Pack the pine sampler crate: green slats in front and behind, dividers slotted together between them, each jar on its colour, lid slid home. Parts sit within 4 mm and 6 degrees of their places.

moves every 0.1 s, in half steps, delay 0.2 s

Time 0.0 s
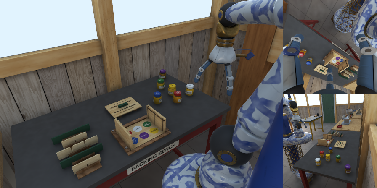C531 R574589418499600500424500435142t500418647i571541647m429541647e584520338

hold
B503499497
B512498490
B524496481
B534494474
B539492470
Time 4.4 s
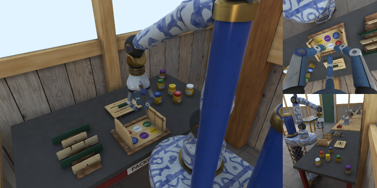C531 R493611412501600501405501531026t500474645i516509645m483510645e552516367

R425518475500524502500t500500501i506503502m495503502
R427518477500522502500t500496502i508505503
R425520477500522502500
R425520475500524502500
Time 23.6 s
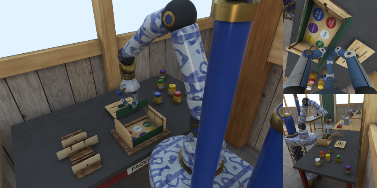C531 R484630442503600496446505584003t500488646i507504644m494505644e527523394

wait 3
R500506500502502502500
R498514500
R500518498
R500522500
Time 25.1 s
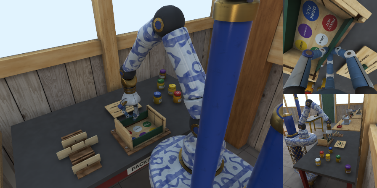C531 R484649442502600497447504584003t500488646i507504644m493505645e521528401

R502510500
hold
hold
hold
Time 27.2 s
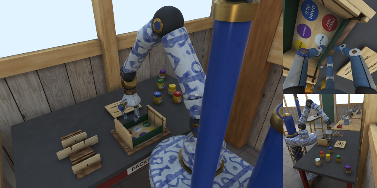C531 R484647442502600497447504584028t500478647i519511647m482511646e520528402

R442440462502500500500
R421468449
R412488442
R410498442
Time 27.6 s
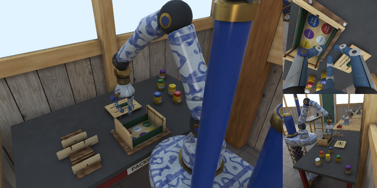C531 R476632437502600498447502584028t500478647i519511647m482511646e524524394

R408500442500500502500
R410500442502500502500
R410500442
R410500440502498502500
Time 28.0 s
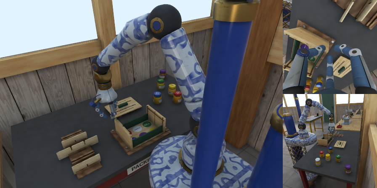C531 R457632425502600498447502585028t500478647i519511647m482511646e517526392

R412502442
R412504442
R416512444500500504500
R429534453
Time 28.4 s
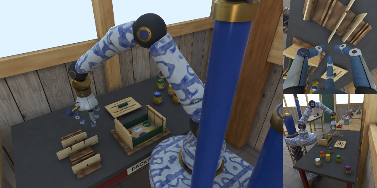C531 R438632413502600500446501584028t500478647i519511647m482511646e506531390

R446556464
R469562480
R488550493502500502500
R500528498
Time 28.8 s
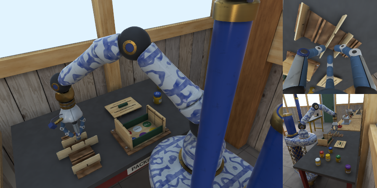C531 R424640404501600500446501584028t500478647i519511647m482511646e495539388

hold
hold
R500498502
hold
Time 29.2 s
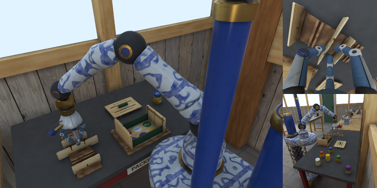C531 R423645404500600500446500584028t500478647i519511647m482511646e492542388

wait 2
R500514498t500502499i498499499m502499499
R500526496t500505498i493496497m506496497
R500532496498498498500t500501500i498499500m501499500
R500528498t500503499i496498498m504497499
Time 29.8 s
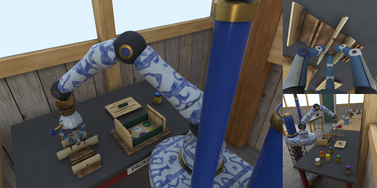C531 R423646404500600500446499584027t500478647i519511647m482511646e491542388

R500516500500500500500t500506498i493496497m506496497
Rt500499501i502501501m498501501
hold
hold
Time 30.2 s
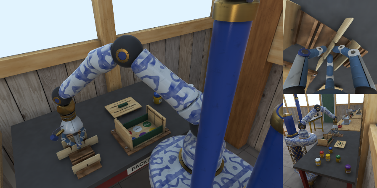C531 R423652403501600500445500584016t500483645i513508644m486508645e489545388

R500500500t500502500i500500501m500500501
R500502500t500505500i497498501m503498501
Ri496498500
Rt500504500i496498500m504498500
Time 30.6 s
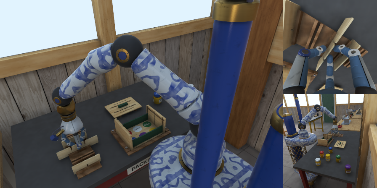C531 R423652403500600500446500584023t500481647i516509646m483510646e489545388

Rt500505500i495497500m505497500
Rt500505500m505497500
Rt500505500i495497500m505497500
Rt500499500i499499500m505497500
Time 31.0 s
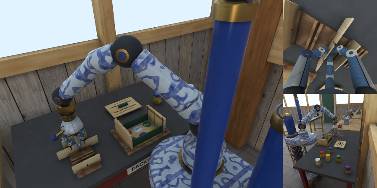C531 R423652403500600500446500584012t500487646i512507647m488507647e489545388

Rm506496499
R500496500t500502499i498498499m503498499
R500482500t500512495i487492492m511493492
R500466500t500521489i477487484m520487483
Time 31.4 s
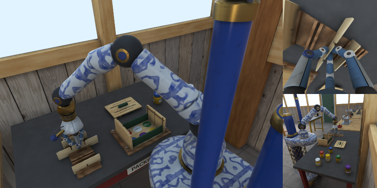C531 R423652403500600500446500584006t500487647i510506647m492505648e489545388

R500458500t500525485i472484477m526483476
R500460500m525484478
R500476500
hold
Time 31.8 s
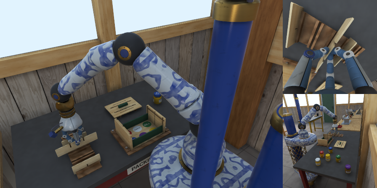C531 R423646403500600500446500584000t500490647i506504646m495504646e491542388

R500498500
hold
R500496500
R502478502
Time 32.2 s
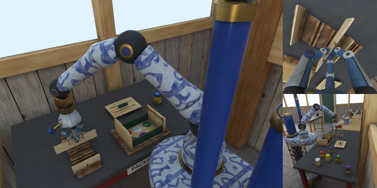C531 R423643403500600500446500584000t500490646i505504645m495504646e492541387

R508454503
R525430510
R547420517
R572436529
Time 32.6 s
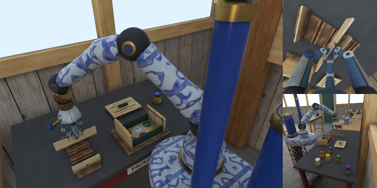C531 R424637403500600500446500584000t500490646i505504645m495504646e494539387

R592462536498500498500
R604482539
R605494541
R607498541
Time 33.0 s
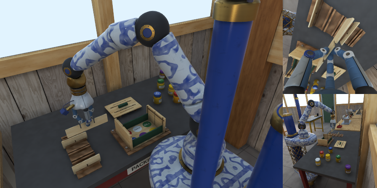C531 R440626410500600499446500584000t500490646i505504645m495504646e508529386

R605500541498500498500
R607500541
R607500543498500498500
R605498541
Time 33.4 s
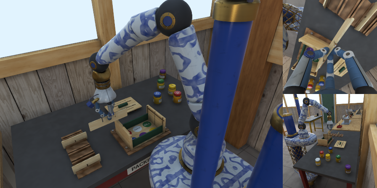C531 R462625418500600499445501584000t500490646i505504645m495504646e522522385

R604500541
R596502536
R580504531498498498500
R549512519
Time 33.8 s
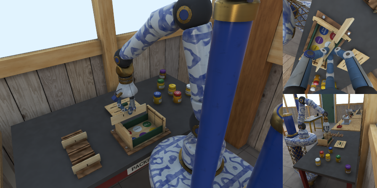C531 R484625426500600498446502584000t500490646i505504645m495504646e534519382

R519520509
R502516502
R500506500
hold
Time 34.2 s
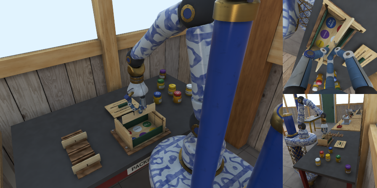C531 R493628429501600497445503583000t500490646i505504645m495504646e537518382

hold
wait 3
R498506500
R498510500500502500500
R498514500
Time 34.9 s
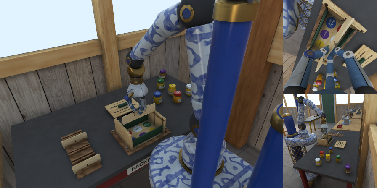C531 R493629429501600497445503583000t500490646i505504645m495504646e537518383

R500516500
R500524500
R500532500
R500540500
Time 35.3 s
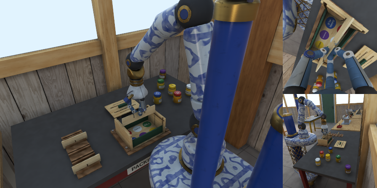C531 R493631429501600497445503584000t500490646i505504645m495504646e535519384

R500546500
R500550500
R500550500
R500546500
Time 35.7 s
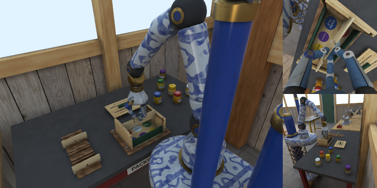C531 R493640429501600497445503584000t500490646i505504645m495504646e531520388

R500538500
R500528500
R502518500
R502510500
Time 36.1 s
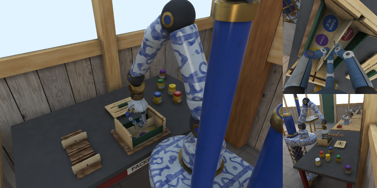C531 R492649429501600497445503584000t500490646i505504645m495504646e526523394

hold
hold
hold
hold
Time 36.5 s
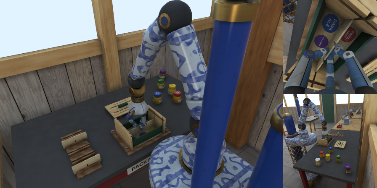C531 R493652429501600497445503584000t500490646i505504645m495504646e524524395

Rt500520487i478486481m522486481
R500502500t500508494i491494492m509493492
Rt500493499i507503499m492503499
Rt500488500i513506501m486506501
Rt500487501i513506502m487506502
Rt500491501m490505502
Rt500498501
Rm499501500
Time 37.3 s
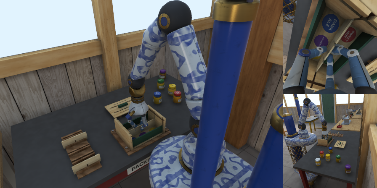C531 R493652429501600497445503584021t500480646i515509645m485509646e524524395

R500496500
R500480500
R498460500
R498434500
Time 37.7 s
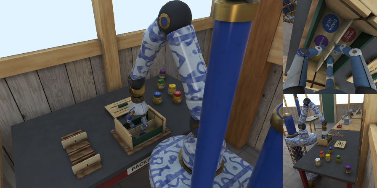C531 R493652429501600497445503584028t500478647i519511646m481511646e524524395

R492418499
R464424496
R430444491
R407470486500500500500
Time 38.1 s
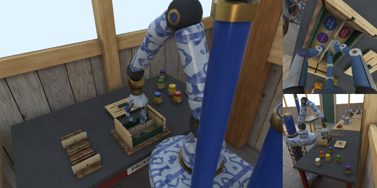C531 R492640429501600498445502584028t500478647i519511646m481511646e531520388

R399490485502500500500
R395498485
R395502483
R395502483
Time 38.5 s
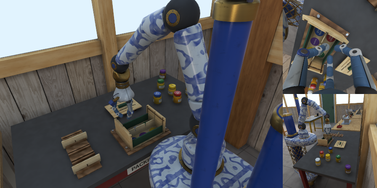C531 R475632427501600498446502584028t500478647i519511646m481511646e526522388

R397502483502500502500e435530506
R397500485
R397500483
R397504485502500502500
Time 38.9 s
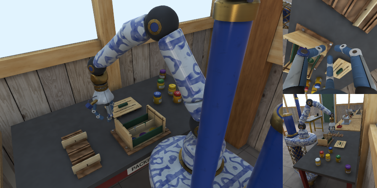C531 R453632424501600499446502584028t500478647i519511646m481511646e513528391

R401512485
R417534488
R436554492
R464558496
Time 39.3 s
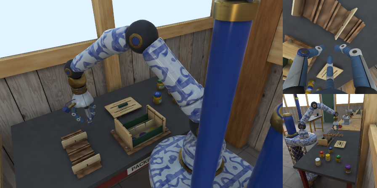C531 R432633421501600500446501584028t500478647i519511646m481511646e499537392

R486546499
R498526500
hold
R502502500
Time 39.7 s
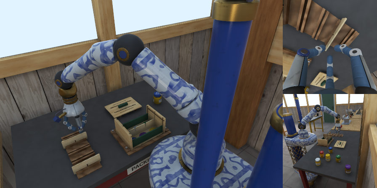C531 R422643419501600500446501584028t500478647i519511646m481511646e490546393

hold
hold
hold
R500512498502502502500t500502500i498499500m502499500
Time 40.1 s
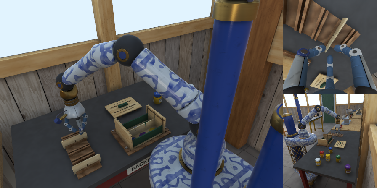C531 R422645420501600500446500584028t500478647i519511646m481511646e490546394

R500526494t500504499i497498499m503498499
R500532496t500502500i499499500m501499500
R500528498i499500500
R502516500
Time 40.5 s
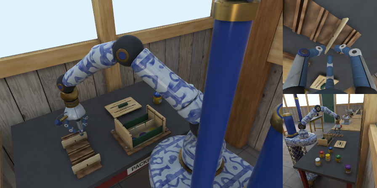C531 R422647419500600501446499584025t500480647i518510646m482511646e489546393

hold
hold
hold
R498500500t500503499i499499500m502499500
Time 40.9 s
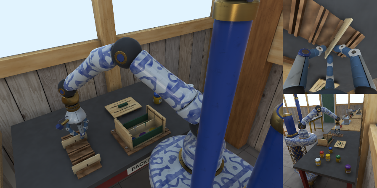C531 R423651419500600501446499584024t500480647i517510646m483510646e488548394

Rt500506499i497498500m504498500
R500502500t500505500
Rt500504500i496498500m504498500
Rt500504500i496498500m504498500
Rt500505500i496498500m504498500
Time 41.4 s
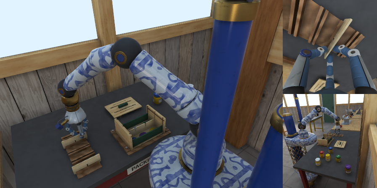C531 R422651419500600501446499584017t500485646i515509646m485509646e488548394

Ri496498500m504497500
Ri496497500m504497500
Rt500499500i496497500m504497500
R500496500i501500500m505496500
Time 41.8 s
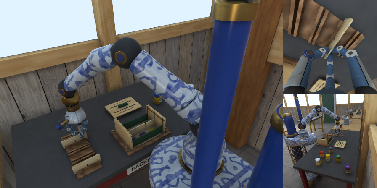C531 R422651419500600501446499584009t500489647i511507647m489507647e488548394

R500482500m505496499
R500466500t500506497i494496497m506496496
R500458500t500515492i483490489m515490488
R502460500t500523487i474485481m523486480
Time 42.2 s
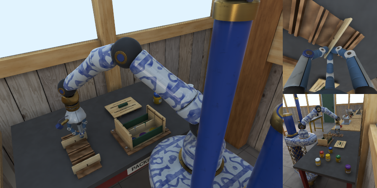C531 R422650419500600501446499584006t500487647i510506647m493505648e489547393

R500476500t500524485i474484478m525484477
R500490500t500523486i475485479m525485478
hold
hold
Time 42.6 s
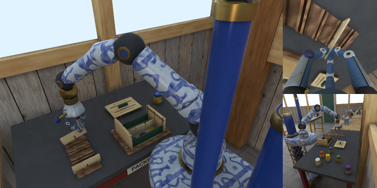C531 R422643419499600501446499584000t500490646i506504645m495504645e491544393

R504478500
R508456501500504500500
R524434504500514502500
R542426505502522502500
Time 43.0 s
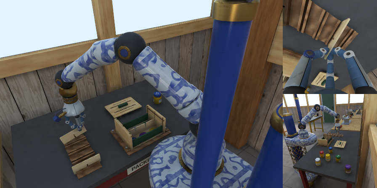C531 R423640419500600501446499584000t500490646i506504645m495504645e491544392

R558440506502530502500
R566462504502536502500
R568482507502538502500
R570490507502538502500
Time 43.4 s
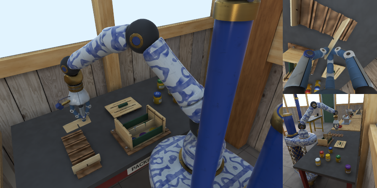C531 R432627420497600502462497593000t500490646i506504645m495504645e501534389

R570496507500536502500
R568498507500536502500
R568500509502538502500
R568500507502538502500
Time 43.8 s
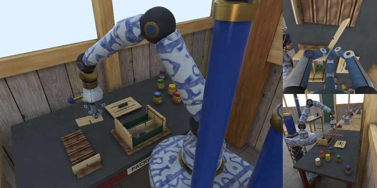C531 R446625421496600504489496599000t500490646i506504645m495504645e512527385

R568498507500536504500
R568498507500536504500
R570500507500536504500
R568500507500538504500
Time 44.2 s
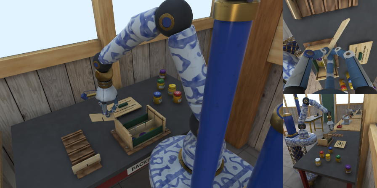C531 R461625422494600505516496599000t500490646i506504645m495504645e522522382

R568500507500538504500
R568498507500538504500
R568498507500536504500
R570500507500536504500
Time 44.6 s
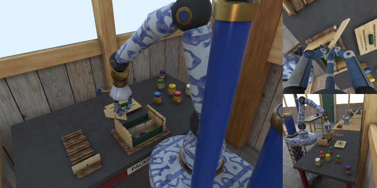C531 R475626424492599507542497591000t500490646i506504645m495504645e532518379

R568500507500536504500
R568500507500536504500
R568500507500538504500
R568502507498536504500
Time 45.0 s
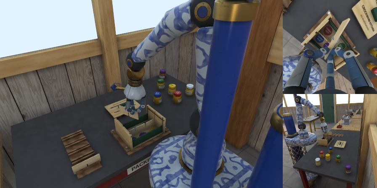C531 R489625425490599509564499576000t500490646i506504645m495504645e543516375

R560518504498532504500
R548538503500526504500
R528546504500516502500
R512544503
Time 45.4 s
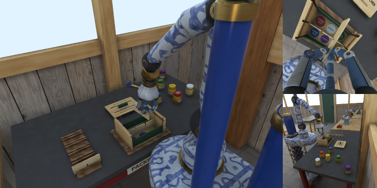C531 R502628426488599511581503558000t500490646i506504645m495504645e551516371

R502538500
R500528500
R500514500
R500504500
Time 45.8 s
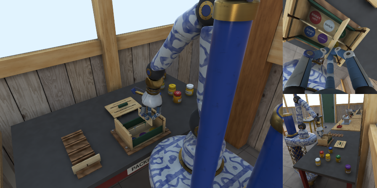C531 R505637426489599511584504554000t500490646i506504645m495504645e547516374

hold
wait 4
R498500502 B499500500
R495500508 B496500500
R491500513 B493500500
